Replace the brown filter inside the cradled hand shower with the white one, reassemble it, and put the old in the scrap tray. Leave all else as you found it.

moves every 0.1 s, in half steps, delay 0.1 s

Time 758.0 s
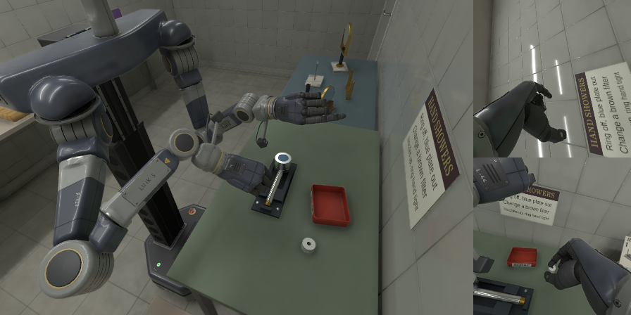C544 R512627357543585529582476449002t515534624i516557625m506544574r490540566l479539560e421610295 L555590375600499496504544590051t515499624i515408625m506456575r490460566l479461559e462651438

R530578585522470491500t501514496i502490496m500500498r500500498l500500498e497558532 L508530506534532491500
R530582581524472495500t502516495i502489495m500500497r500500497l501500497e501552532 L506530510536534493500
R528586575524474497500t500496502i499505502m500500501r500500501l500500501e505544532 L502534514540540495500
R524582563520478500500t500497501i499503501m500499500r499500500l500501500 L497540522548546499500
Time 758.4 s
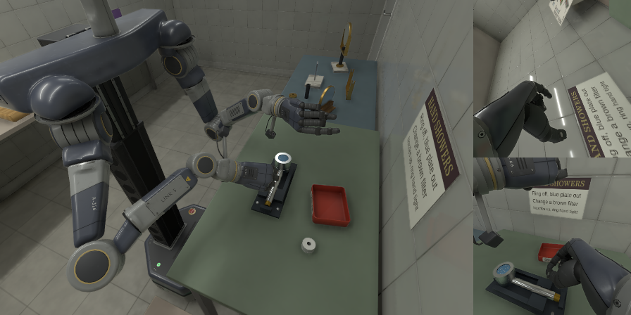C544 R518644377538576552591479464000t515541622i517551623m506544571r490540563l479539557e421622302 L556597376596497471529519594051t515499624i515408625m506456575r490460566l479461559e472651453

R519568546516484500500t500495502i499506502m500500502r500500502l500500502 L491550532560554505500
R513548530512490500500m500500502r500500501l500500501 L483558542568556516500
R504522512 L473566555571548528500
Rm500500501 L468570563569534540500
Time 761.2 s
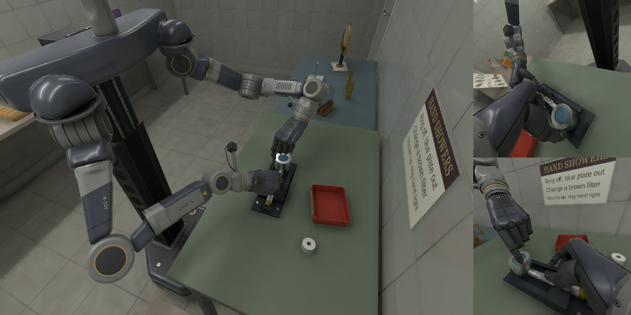C544 R522658387532570564594482472000t515535625i516557625m506544575r490540566l479539559e422630309 L534652412500600500580500560051t515499624i515408625m506456575r490460566l479461559e508619478

R504534510 L500524502500576500500e545424463
R504534506 L500528500500584500500e541422449
R502530504 L500526500500580500500e531438439
R498524502 L498522500500570500500t500496500i500504500e517460446
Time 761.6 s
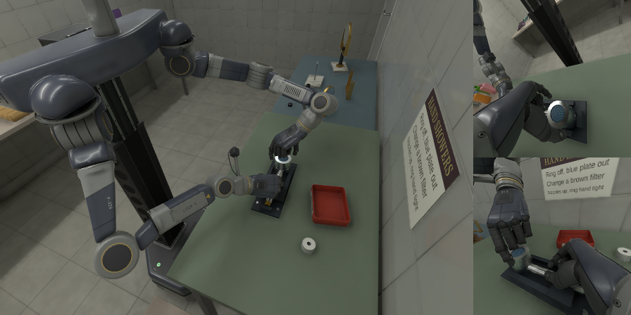C544 R524665389532570564594483472000t515535625i516557625m506544575r490540566l479539559e422634313 L535658412500600500599500510051t515499624i515408625m506456575r490460566l479461559e517604471

R496516502 L496516502498552500500t500494500i500506500e509478462
R498512500500500500500 L498510502498534500500i500506500
R498508500 L498504502500516500500t500495500i500506500
R498506500 Lt500495500i500506500
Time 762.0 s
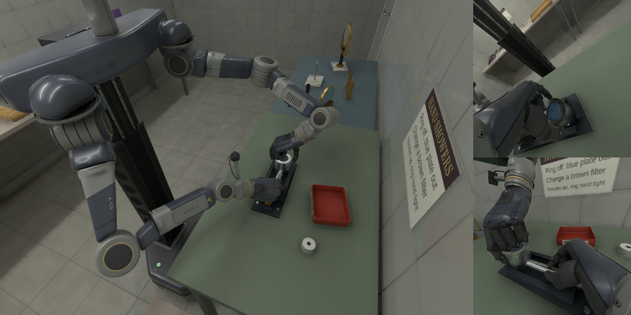C544 R524669389532569564594482472001t515535625i516558626m506544575r490540566l479539559e421636315 L535662412500600499595500470044t515494624i515414625m506456575r490460566l479461559e519598463

R498506502 L498500500t500495500i500505500
Lt500496500i500505500
Lt500495500i500505500m500500499
Lt500482499i501518498m500500497r500500497l500500498
Lt502470495i503530494
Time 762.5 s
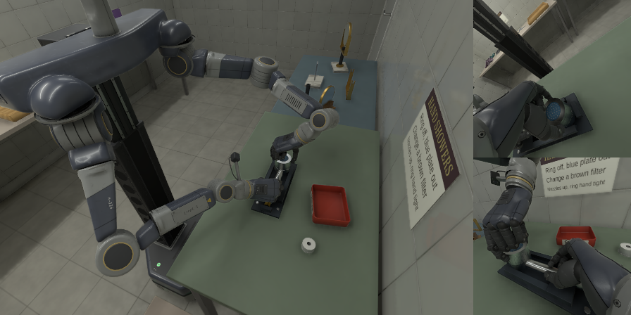C544 R524669389532569564594482472001t515535625i516559626m506544575r490540566l479539559e421636315 L535662412500600500595500468037t515489624i515419625m506456574r490460566l479461559e519598462

Rt499501500 Lt502465492i503534491m500500497r500500497l501500497
Ri499498499 Lt502464491i504535490m500500497r500500497
L498500502m500500497r500500497l501499498
Lm500500497r500500497l500500498
Rt500501499 Lm500500497r500500497l500500498
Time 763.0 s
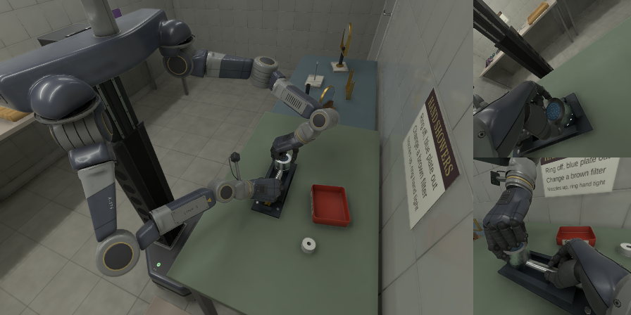C544 R524669389532569564594482472001t515535625i516559625m506544575r490540566l479539559e421636315 L535662412500600500595500468034t515487624i515420625m506456569r490460562l479460556e519598463

Ri500497500
Lm500500497r500499497l500499498
L498500502500496500500
Ri500497499 L498500502500488500500m500500497l500499498
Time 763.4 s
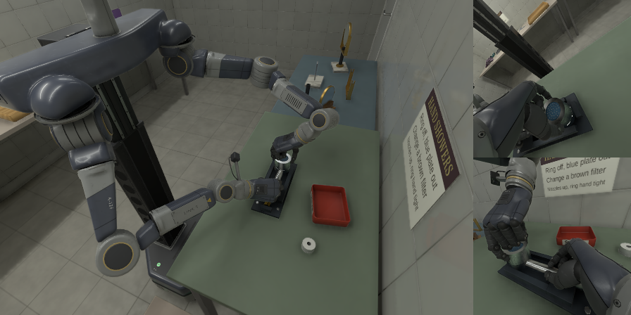C544 R524669389532569564594482472001t515535624i516558626m506544575r490540566l479539559e421636315 L535662412500600500595500469034t515487624i516420625m506456566r491459558l479460553e519599463

L498500502500476500500m500499498r499499499
L498500500500464500500
Rt499502500 L498500500500452500500
L498498498500438498500t510465492r500499499l500499499e491514544
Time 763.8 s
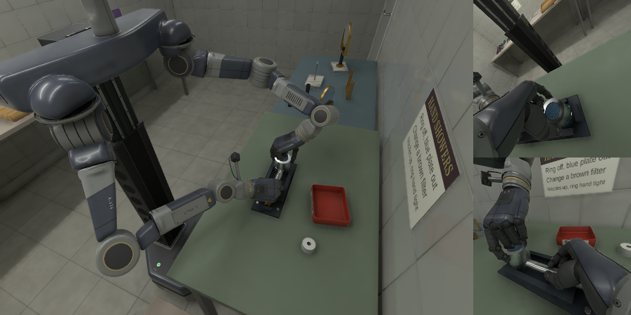C544 R524669389532569564594482472001t515535624i516558626m506544575r490540566l479539559e421636315 L535662413500600500599500490034t508487624i518420625m506455563r490458557l478459552e519600466

Ri500497499 L498498496498422498500t513465492
L498500498498408500500t514465492r500499499e474526579
L500500500500400500500t506480497i500520496
L498500502500396500500t494497499i501502500r500500501l500501500e452532591
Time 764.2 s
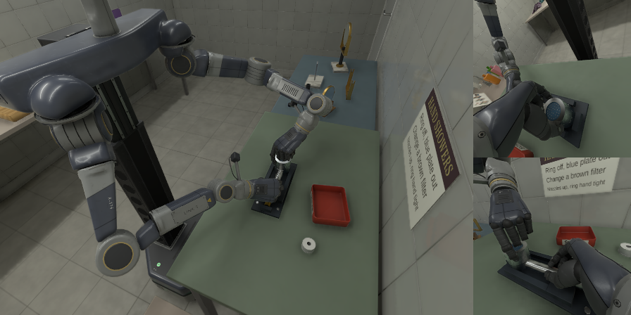C544 R524669389532569564594482472000t515536624i516559626m506544575r490540566l479539559e421636315 L535662412500600500587500549035t516488625i517420625m506455563r490458556l478458551e515605479

Ri500496499 L498500502498392500500t492500499i502499500
L500500500500392500500i501500500e440526581
L500498500500394500500t507492500i497504500m500501511r500502509l501502508
L500498500498400500500t510483499i497514499m500501509r500502507l501502507
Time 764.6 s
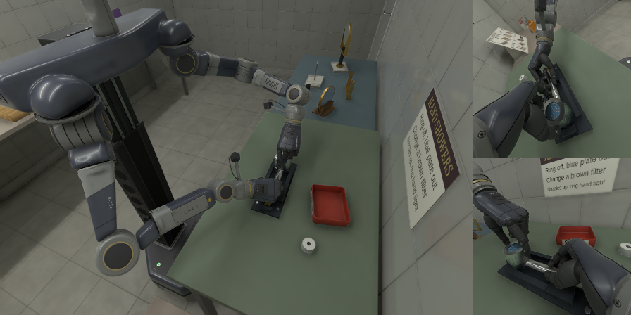C544 R524669389532569564594482472000t515536624i516559626m506544575r490540566l479539559e421636315 L535662412500600501526499597037t507489624i519418625m506455563r490458557l478459551e503611498

Ri500496498 L498500498498404500500t510472496i499525496m500500504r500501503l501500503e445546527
L496500498500406500500t506465492i503533492m500500497r500500497l501499498e444570501
L496500498500406500500t504467493i503530493
Ri500495499 L496500498500402500500t504470494i503527494m500500497r500500497l500499498
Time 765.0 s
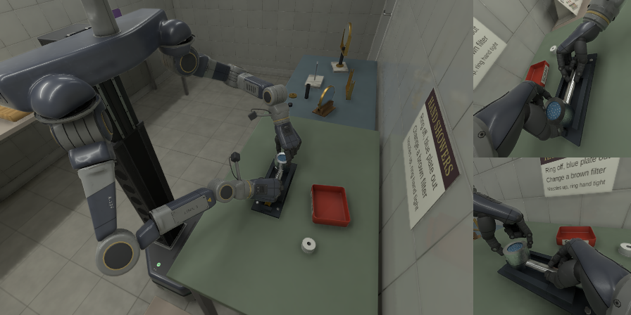C544 R524669389532569564594482472000t515536624i516559625m506544575r490540566l479539559e421636315 L535662413500600500455500589034t513487624i516420626m506456569r490460561l479460555e491620505

L498500496500398500500t504474496i502523496m500500497r500499497l500500498
L498498496500396500500t504479497i502519497m500500497l500500498
L498498498500394500500t504482498i501515498m500500497r500499498l500499498
L500500498502392500500t504485499i500512499r500499498l500499498e528532403
